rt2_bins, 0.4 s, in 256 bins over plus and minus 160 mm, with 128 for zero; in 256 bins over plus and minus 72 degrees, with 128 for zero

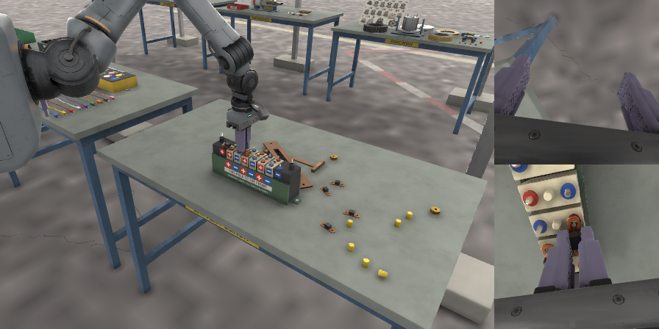R 87 -664 136, -1 0 -100, -47 88 0, 12. L 578 -52 148, 0 0 -100, 0 100 0, 94. Base. Camera -808 -280 660, 78 -35 -52, -40 -91 1

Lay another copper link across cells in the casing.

0 128 128 123 128 128 128 196 128 128 128 128 128 128 0 128 128 128
